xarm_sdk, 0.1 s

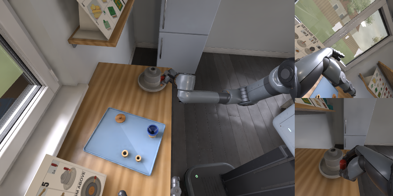R 443 -512 1024, 52 -27 -81, -44 -90 2, 14, tips 17 32 123, 25 64 124, 6 63 124, -13 42 57. L 584 46 1273, 14 -99 4, -99 -14 -1, 96, tips 17 13 122, 29 -106 124, 6 -107 125, -18 -107 121. Camera 598 85 1653, -7 -60 -79, -100 10 1
right.set_servo_cartesian([442.7, -512.3, 1024.1, 178.8, -36.0, -25.2])
right.set_gripper_position(128)
right.move_thumb(16.7, 32.2, 122.8)
right.move_index(25.0, 63.5, 123.9)
right.move_middle(5.6, 62.9, 123.7)
right.move_ring(-13.5, 42.1, 56.8)
left.set_servo_cartesian([583.7, 46.5, 1273.4, -11.4, -87.4, 109.6])
left.set_gripper_position(850)
left.move_thumb(16.8, 12.6, 122.0)
left.move_index(29.1, -105.9, 123.5)
left.move_middle(5.6, -106.9, 124.6)
left.move_ring(-18.0, -107.0, 121.0)

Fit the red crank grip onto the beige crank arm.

right.set_servo_cartesian([422.7, -562.4, 1026.0, 178.8, -36.0, -32.2])
right.set_gripper_position(5)
right.move_thumb(18.7, 49.1, 117.1)
right.move_index(24.1, 54.4, 121.1)
right.move_middle(5.6, 55.4, 120.9)
right.move_ring(-13.3, 41.3, 57.5)
left.set_servo_cartesian([583.6, 46.6, 1273.2, -11.3, -87.4, 109.6])
